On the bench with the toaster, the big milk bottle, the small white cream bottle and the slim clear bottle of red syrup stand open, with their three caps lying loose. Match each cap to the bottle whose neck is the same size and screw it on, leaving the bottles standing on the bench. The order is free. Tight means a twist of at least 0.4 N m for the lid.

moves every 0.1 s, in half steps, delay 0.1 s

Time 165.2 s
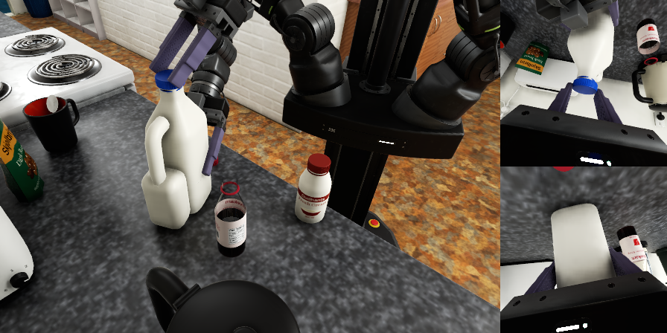C540 R467607375477557421596501472090e478536507 L466559375442567453563500422045e589507415

L501502506500554498500
L503502506500554498500
L503502505500554498500
L503502505500554498500
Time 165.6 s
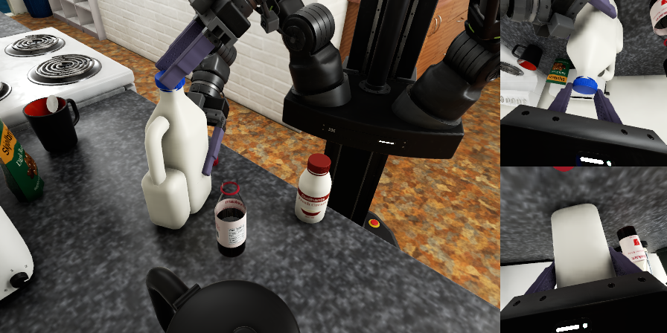C540 R467607375477557421596501472090e479536506 L465559376428567480527500404045e598508401

L503502505500554498500
L503502505500556498500
L504502503500554500500
L506502503500542500500
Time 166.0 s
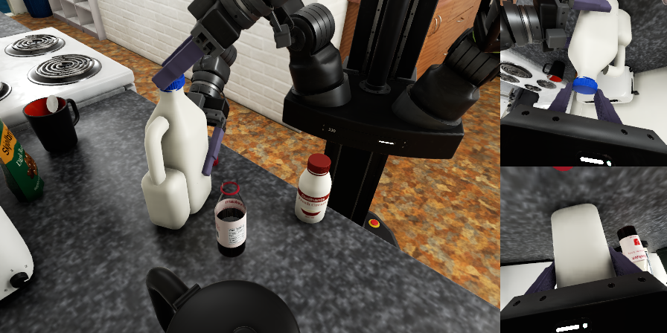C540 R467607375477557421596501472090e478536506 L465559377426567510487500401045e598520385

R504498503 L508502503500532500500
L508502501498526500500
L508502499498518500500
hold
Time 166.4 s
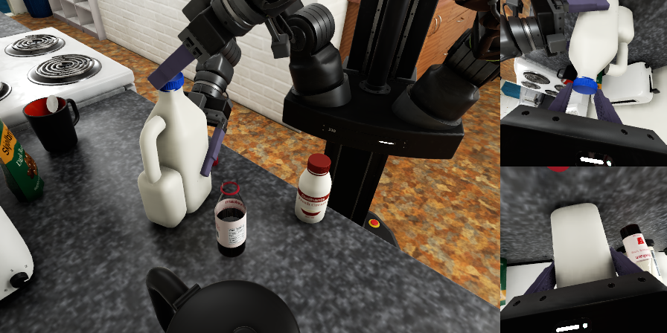C540 R466607375472558424594501466091e478537506 L465559377429566523471501404045e595526382

hold
R508498499496486499519 L508502499498514500522
hold
hold
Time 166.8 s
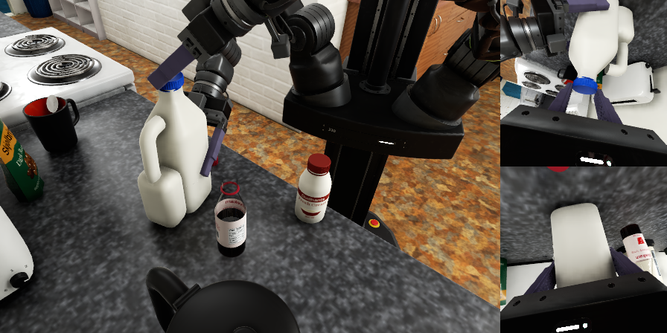C540 R466607375472558424594501466091e478537506 L465559377429566523470501404045e595526381

hold
hold
hold
R503496505502498500500 L506496501
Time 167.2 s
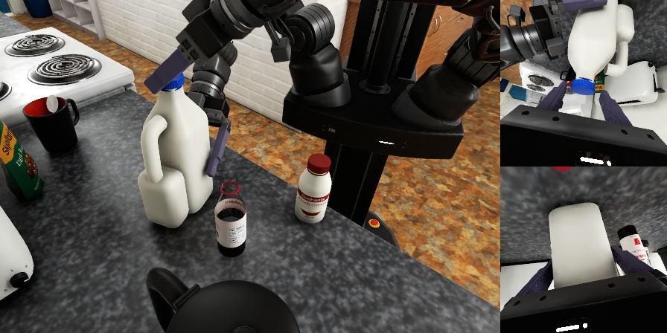C540 R467607375476557421596500471110e478537507 L465560377430567526465500406067e594528381

R507486519506498497500 L515490494498502500500
R510478530510500497500 L522484489498504500509
R512478530512500498500 L522490487500504500500
R510480528512500498500e570414477 L516498484502504502500
